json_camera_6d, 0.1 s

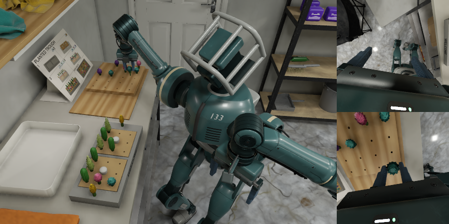R -224 -253 1490, 1 63 78, 99 7 -7, 34. L 170 197 701, -2 75 66, -70 -48 53, 110. Base. Camera 960, 2 -75 -66
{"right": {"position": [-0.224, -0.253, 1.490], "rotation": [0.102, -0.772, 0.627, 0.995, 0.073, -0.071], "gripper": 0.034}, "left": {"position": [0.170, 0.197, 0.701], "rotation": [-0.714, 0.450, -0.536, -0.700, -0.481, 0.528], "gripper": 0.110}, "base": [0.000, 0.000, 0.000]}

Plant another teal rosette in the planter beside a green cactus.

{"right": {"position": [-0.228, -0.252, 1.482], "rotation": [0.070, -0.770, 0.634, 0.998, 0.054, -0.044], "gripper": 0.000}, "left": {"position": [0.170, 0.197, 0.701], "rotation": [-0.714, 0.451, -0.536, -0.700, -0.481, 0.528], "gripper": 0.110}, "base": [0.000, 0.000, 0.000]}
